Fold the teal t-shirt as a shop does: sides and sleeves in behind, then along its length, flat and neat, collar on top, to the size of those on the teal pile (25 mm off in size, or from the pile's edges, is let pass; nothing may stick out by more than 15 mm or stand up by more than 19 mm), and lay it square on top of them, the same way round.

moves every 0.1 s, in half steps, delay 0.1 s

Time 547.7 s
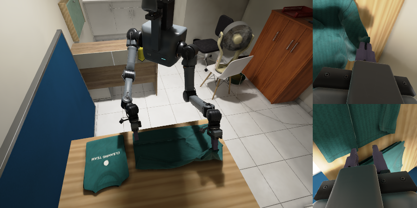C548 R465741383509587451516450415035e446690497 L592721354511579440514439422003e569716466

L488504551506500501500
L491504545504500501500
L493504536504500501500
L495504524504500501500
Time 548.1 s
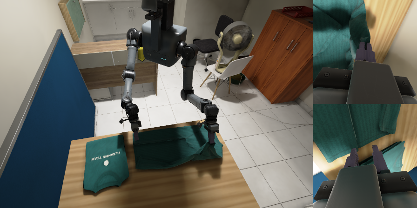C548 R465741383509587451516450415035e446690497 L589722365510582444515443419003e566719473

L497502515
hold
hold
hold
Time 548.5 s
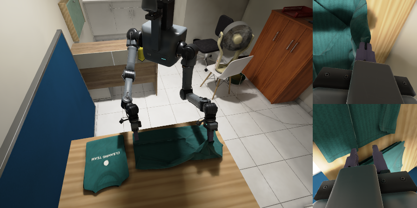C548 R465741383509587451516450415035e446690497 L589722368510583445515444419003e564720476

hold
L500500500
hold
R498500500 L498500498
R496500501 L495500497 B500500502
R494500501500502500500 L493500497 B500500503
